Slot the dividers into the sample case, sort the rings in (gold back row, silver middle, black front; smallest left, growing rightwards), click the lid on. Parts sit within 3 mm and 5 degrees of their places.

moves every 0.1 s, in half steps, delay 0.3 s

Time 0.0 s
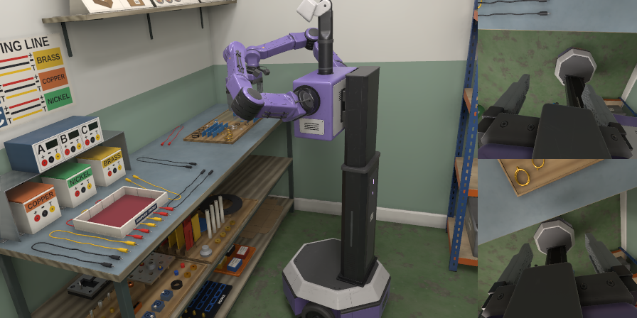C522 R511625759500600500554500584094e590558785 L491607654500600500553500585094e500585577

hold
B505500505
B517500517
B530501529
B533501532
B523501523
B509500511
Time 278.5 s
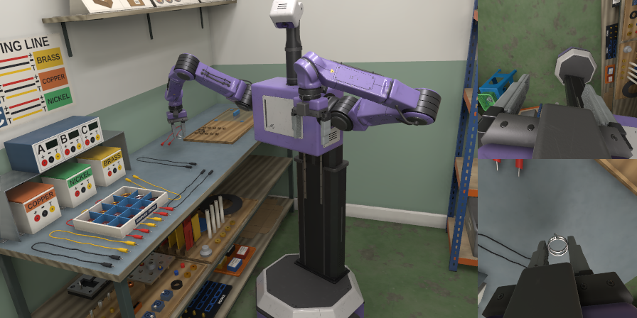C522 R411659728500600501595500530036e442563662 L546607538500600500431500573094e623584527

R470498353498522499500e550502417
R470498353498522499500e550504423
R470500353498522501500e551508430
R468500352498520501500e549510435
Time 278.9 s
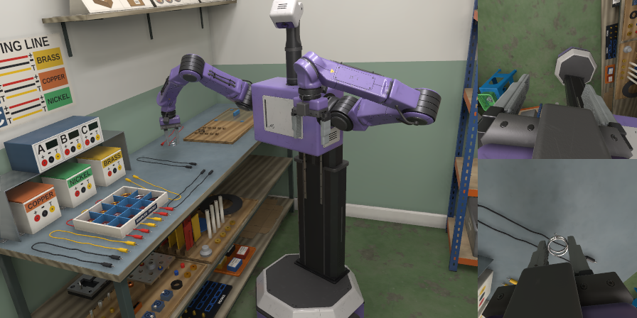C522 R406659705500600501598500519036e449562646 L546607538500600500431500573094e623584527

R468500352498520499500e547512443
R470500353498520499500e543516448
R470500353500520500500e538508464
R471500353500520500500e529494482
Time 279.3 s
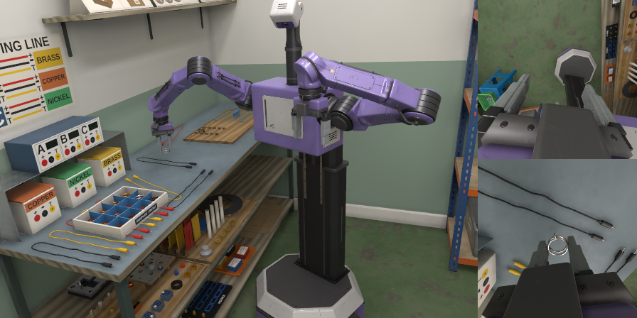C522 R401659681500600500600500506036e458563633 L546607538500600500431500573094e623584527

R470500353500520500500e516482501
R469498355498520501500e507486504
R469498355498522501500e501496502
R469498355498522501500e498512493
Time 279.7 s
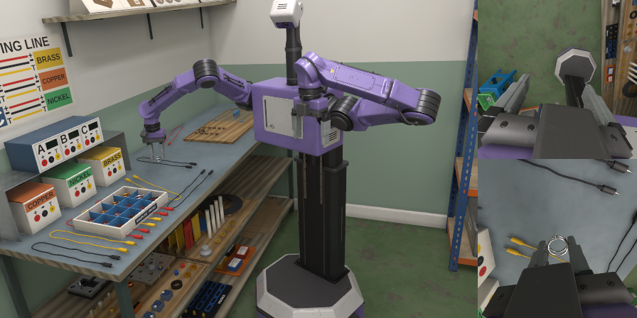C522 R397660657501600501600499495036e464565627 L546607538500600500431500573094e623584527

R470498353499522502500e493524488
R470500353499520502500e485532489
R470502353498520501500e478540489
R469502355498520501500
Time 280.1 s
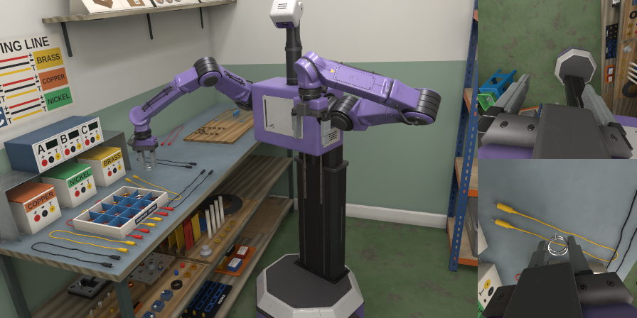C522 R392659633501600500599500483036e465564627 L546607538500600500431500573094e623584527

R469504361498520499500
R473508368498520499500
R475514384499518502500
R480520400499516502500
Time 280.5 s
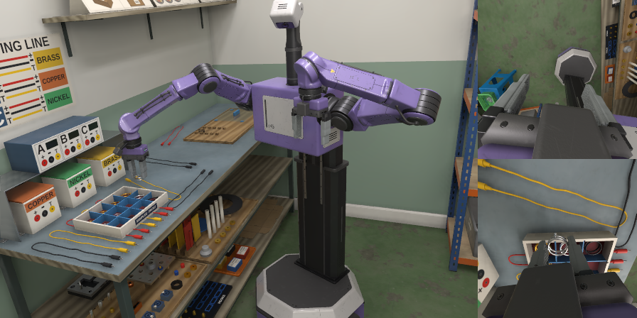C522 R388659612500600501596500473036e462570625 L546607538500600500431500573094e623584527

R485528426
R489534448498506499500
R492528472
hold
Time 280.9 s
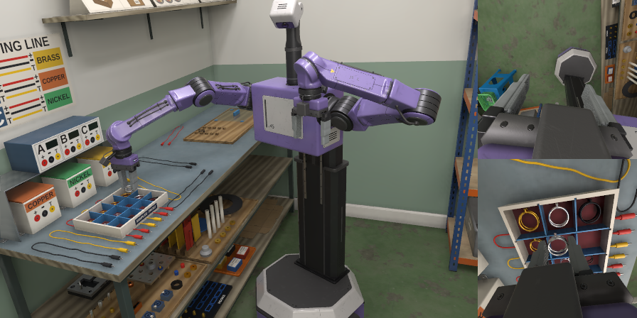C522 R383661591500600501593500463036e455583624 L546607538500600500431500573094e623584527

R499506498
hold
hold
hold
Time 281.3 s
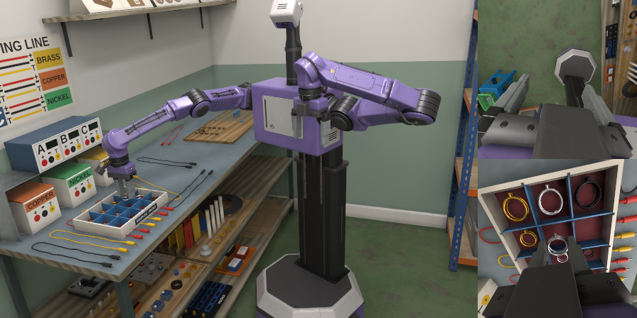C522 R381665582501600500591500460036e451592625 L546607538500600500431500573094e623584527

R500518500
R500534500
R502548501
R500552500499500502500
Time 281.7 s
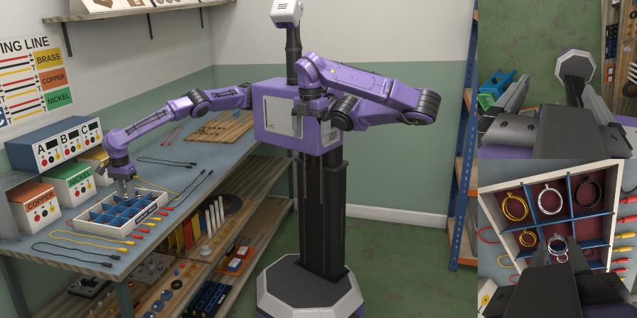C522 R382666582500600500591500460036e451592625 L546607538500600500431500573094e623584527

R500548500
R500538500
R500522500
hold
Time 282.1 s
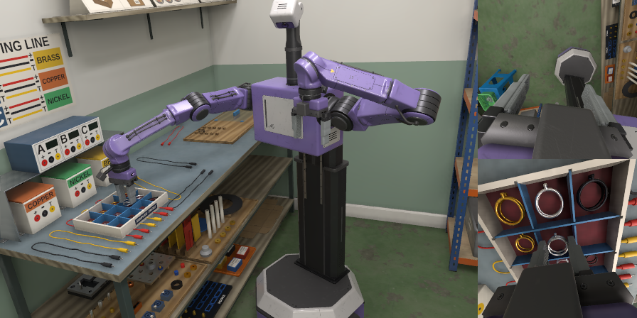C522 R382671582501600500591500460036e451596625 L546607538500600500431500573094e623584527

hold
R500502500
hold
hold
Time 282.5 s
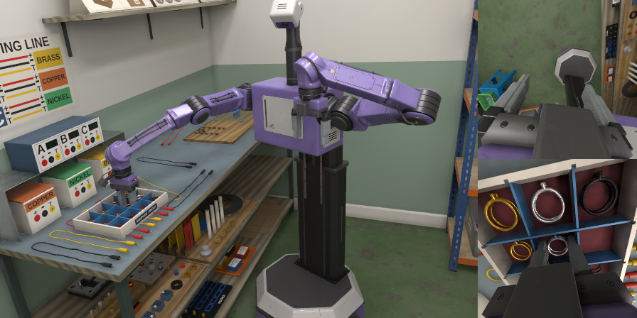C522 R382677582500600500591500460036e450599625 L546607538500600500431500573094e623584527

R500502500500500500510
R500502500500500500504
R500494500
R500482500e506492494
R500464500
R500448500
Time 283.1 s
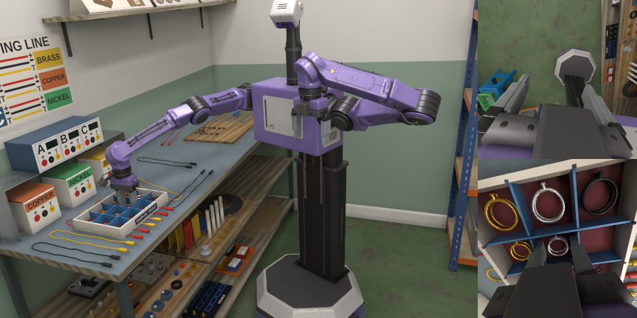C522 R382677582500600500591500460044e450599625 L546607538500600500431500573094e623584527

R502436513
R508428536500498500500
R515434567500494500500
R524448601500492500500
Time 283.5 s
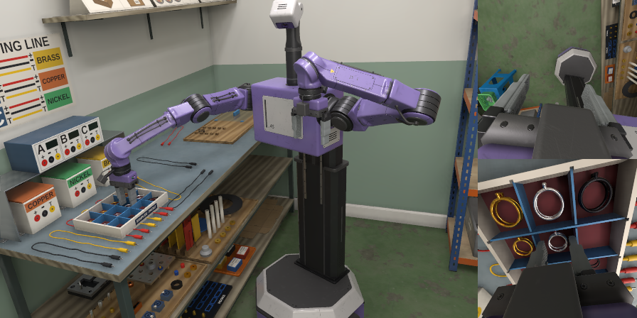C522 R382673582500600500591500460040e451596624 L546607538500600500431500573094e623584527

R530466628501490498500e551404497
R534480642502490499500
R532488648502492499500e532422518
R532496648502492499500e519426533
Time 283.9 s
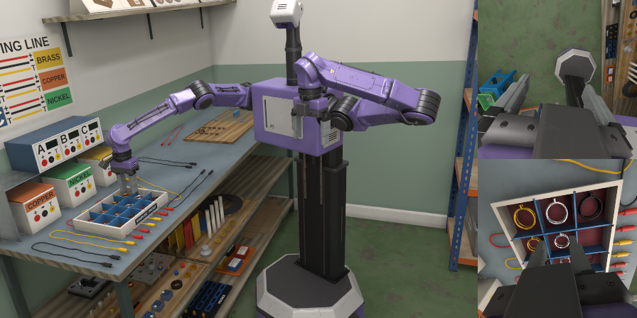C522 R383662590499600499592500462040e457582623 L546607538500600500431500573094e623584527

R534498648501490498500
R537502647501490498500
R535502646501490498500
R535502646502490499500
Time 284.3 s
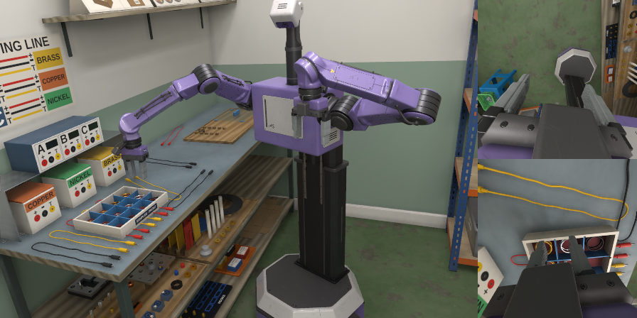C522 R388659613499600500594500466040e463568625 L546608538500600500431500573094e623584527

R535500646502490499500
R535500646502490501500e492466546
R533500646500492500500e487470550
R533500646500492500500
